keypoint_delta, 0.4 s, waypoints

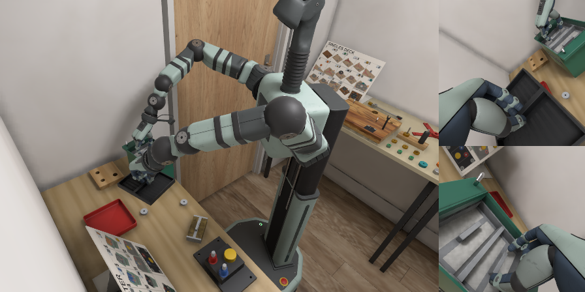R -261 797 904, 1 100 0, -64 1 -77, 28, tips 12 11 104, 12 66 106, 5 37 53, -8 36 47. L -181 654 599, 0 100 0, 86 0 -51, 4, tips 12 -30 104, 20 -46 105, 6 -47 105, -9 -36 47. Base. Camera 974, 4 65 76, 100 -6 0

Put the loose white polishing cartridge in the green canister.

R500435500504500505494500493t500495500i500506500m500500509r500498508 L500500500497499502504499498t501490496i499506497m500505498r500500500 B500500500
